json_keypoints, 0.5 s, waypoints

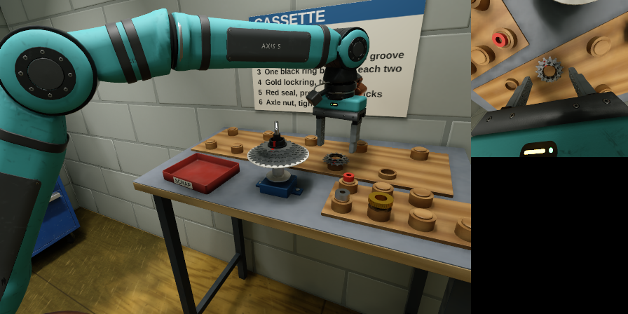R 920 4 76, -1 0 -100, -39 92 0, 74. Base. Camera 473 -503 351, 30 86 -41, 93 -37 -10
{"arm": {"points": [920.9, 3.8, 196.2, 938.3, -39.0, 76.0, 901.7, 47.1, 76.5]}, "base": [0.0, 0.0, 0.000]}

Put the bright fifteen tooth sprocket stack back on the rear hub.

{"arm": {"points": [922.6, 3.9, 159.7, 940.7, -38.8, 39.5, 904.1, 47.3, 39.8]}, "base": [-0.2, 0.0, 0.000]}
